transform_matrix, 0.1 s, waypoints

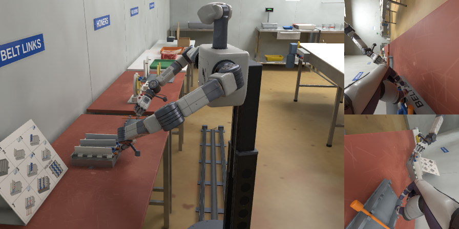R 418 -439 69, 53 -17 -83, 30 95 0, 7, tips 15 31 124, 15 63 125, 6 43 74, -10 41 66, -21 39 59. L 545 -34 50, 47 -49 -73, 72 69 0, 1, tips 16 -36 124, 15 -61 125, 6 -43 74, -10 -40 66, -21 -39 59. Base. Camera 610 1558 848, -19 -91 -36, -98 20 0
right matrix: -0.794 0.305 0.526 0.418 0.256 0.952 -0.165 -0.439 -0.551 0.003 -0.835 0.069; gripper: 0.007; thumb: 0.015 0.031 0.124; index: 0.015 0.063 0.125; middle: 0.006 0.043 0.074; ring: -0.010 0.041 0.066; little: -0.021 0.039 0.059
left matrix: -0.510 0.719 0.472 0.545 0.523 0.695 -0.493 -0.034 -0.683 -0.005 -0.730 0.050; gripper: 0.001; thumb: 0.016 -0.036 0.124; index: 0.015 -0.061 0.125; middle: 0.006 -0.043 0.074; ring: -0.010 -0.040 0.066; little: -0.021 -0.039 0.059
base: 0.000 0.000 0.000

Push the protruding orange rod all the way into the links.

right matrix: -0.788 0.305 0.535 0.403 0.252 0.952 -0.173 -0.495 -0.562 -0.002 -0.827 0.066; gripper: 0.008; little: -0.022 0.040 0.059
left matrix: -0.513 0.713 0.478 0.545 0.519 0.701 -0.489 -0.034 -0.684 -0.003 -0.730 0.050; gripper: 0.004; thumb: 0.015 -0.034 0.124; index: 0.016 -0.061 0.125; little: -0.021 -0.040 0.059
